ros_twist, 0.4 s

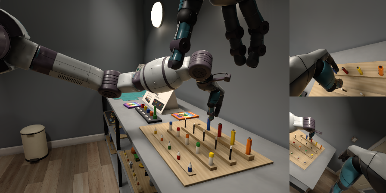R 546 -408 405, 0 0 -100, 100 0 0, 119, tips 21 -14 152, 30 130 154, 6 130 155. L 880 -60 148, 2 2 -100, -88 -47 -3, 15, tips 21 -33 153, 23 -83 155, 9 -54 93. Base. Camera 323 -657 415, 36 90 -23, 93 -37 -2

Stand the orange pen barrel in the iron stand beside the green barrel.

right_twist: {linear: {x: 0.000, y: 0.000, z: 0.000}, angular: {x: 0.00, y: 0.00, z: 0.00}}
right_gripper: {position: 0.119}
right_thumb: {thumb_x: 0.000, thumb_y: 0.000, thumb_z: 0.000}
right_index: {index_x: 0.000, index_y: 0.000, index_z: 0.000}
right_middle: {middle_x: 0.000, middle_y: 0.000, middle_z: 0.000}
left_twist: {linear: {x: 0.065, y: -0.230, z: -0.014}, angular: {x: -0.02, y: 0.03, z: -0.02}}
left_gripper: {position: 0.015}
left_thumb: {thumb_x: 0.000, thumb_y: 0.000, thumb_z: 0.000}
left_index: {index_x: 0.000, index_y: 0.000, index_z: 0.000}
left_middle: {middle_x: 0.000, middle_y: 0.000, middle_z: 0.000}
cmd_vel: {linear: {x: 0.000, y: 0.000}, angular: {z: 0.000}}
